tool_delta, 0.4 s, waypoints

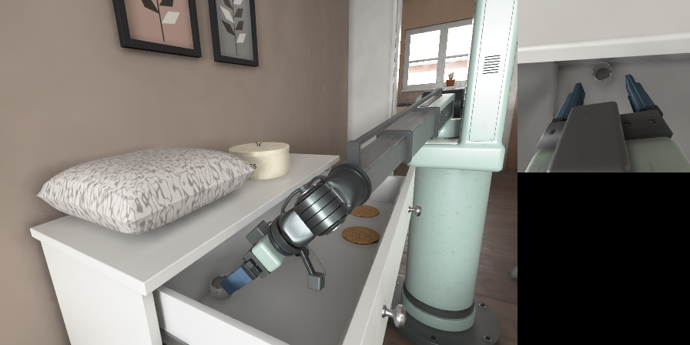R -57 316 467, -66 68 32, 42 -1 91, 77. Camera 377, -2 25 97, 100 7 0

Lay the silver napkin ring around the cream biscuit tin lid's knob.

R502493502495504507500
